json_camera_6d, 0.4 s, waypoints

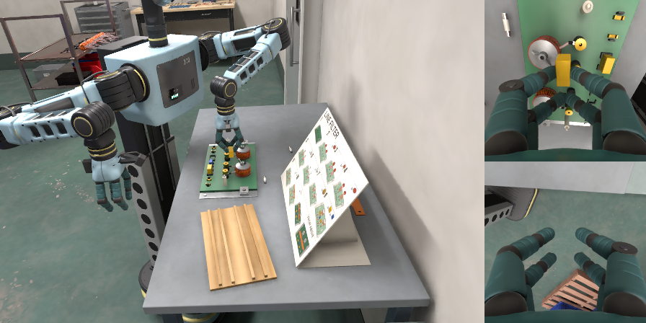R -308 98 855, 6 85 52, 6 52 -85, 24, tips 19 -20 131, 19 20 131, -19 20 131, -19 -20 131. L -44 -53 1222, 7 84 53, -99 11 -3, 10, tips 19 11 131, 19 -15 131, -19 -5 128, -19 6 128. Base. Camera 713, -6 -85 -53
{"right": {"position": [-0.308, 0.098, 0.855], "rotation": [0.997, -0.082, 0.015, 0.056, 0.521, -0.852], "gripper": 0.024, "thumb": [0.019, -0.020, 0.131], "index": [0.019, 0.020, 0.131], "middle": [-0.019, 0.020, 0.131], "ring": [-0.019, -0.020, 0.131]}, "left": {"position": [-0.044, -0.053, 1.222], "rotation": [0.081, 0.527, -0.846, -0.994, 0.105, -0.030], "gripper": 0.010, "thumb": [0.019, 0.011, 0.131], "index": [0.019, -0.015, 0.131], "middle": [-0.019, -0.005, 0.128], "ring": [-0.019, 0.006, 0.128]}, "base": [0.000, 0.000, 0.000]}

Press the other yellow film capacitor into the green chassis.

{"right": {"position": [-0.307, 0.097, 0.856], "rotation": [0.996, -0.083, 0.015, 0.056, 0.520, -0.852], "gripper": 0.023, "thumb": [0.019, -0.020, 0.131], "index": [0.019, 0.020, 0.131], "middle": [-0.019, 0.019, 0.131], "ring": [-0.019, -0.019, 0.131]}, "left": {"position": [-0.059, -0.053, 1.220], "rotation": [-0.023, 0.537, -0.843, -0.998, 0.039, 0.052], "gripper": 0.000, "thumb": [0.019, -0.004, 0.124], "index": [0.019, 0.009, 0.120], "middle": [-0.019, 0.008, 0.120], "ring": [-0.019, -0.008, 0.120]}, "base": [0.000, 0.000, 0.000]}
